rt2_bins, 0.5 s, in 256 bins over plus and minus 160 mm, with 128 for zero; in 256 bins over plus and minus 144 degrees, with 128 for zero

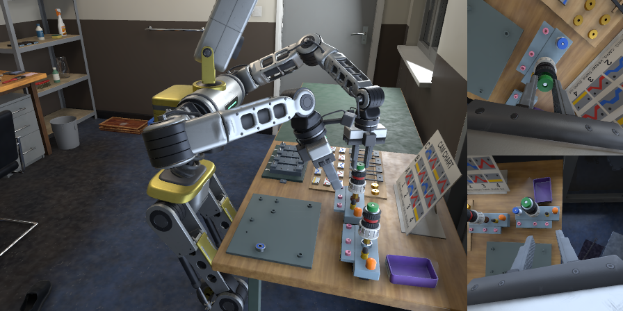R 448 -252 278, 45 12 -88, 26 -97 0, 38. L 509 42 186, 0 0 -100, 92 40 0, 27. Base. Camera 472 -1044 703, -29 86 -43, 95 32 -2

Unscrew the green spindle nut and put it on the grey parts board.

0 128 128 128 128 128 128 167 127 128 127 128 128 107 170 128 128 128
